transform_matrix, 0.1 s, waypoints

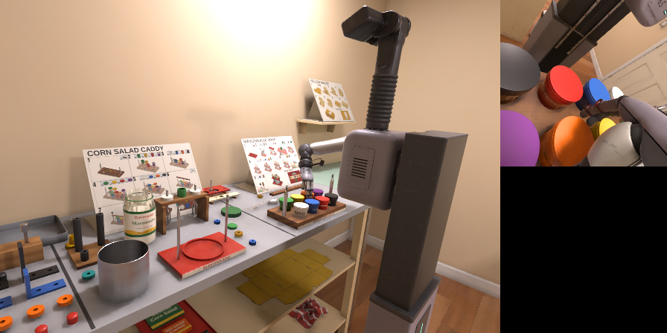R 393 -207 925, 0 0 -100, -69 72 0, 75, tips 13 -5 105, 20 83 105, 5 83 105, -8 34 54. Base. Camera -290 834 1317, 69 -68 -23, -69 -72 6
matrix: -0.722 -0.692 -0.002 0.393 -0.692 0.722 -0.005 -0.207 0.005 -0.002 -1.000 0.925; gripper: 0.075; thumb: 0.013 -0.005 0.105; index: 0.020 0.083 0.105; middle: 0.005 0.083 0.105; ring: -0.008 0.034 0.054
base: 0.000 0.000 0.000

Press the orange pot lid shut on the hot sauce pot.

matrix: -0.721 -0.693 0.000 0.393 -0.693 0.721 0.002 -0.207 -0.001 0.002 -1.000 0.934; thumb: 0.012 -0.004 0.105
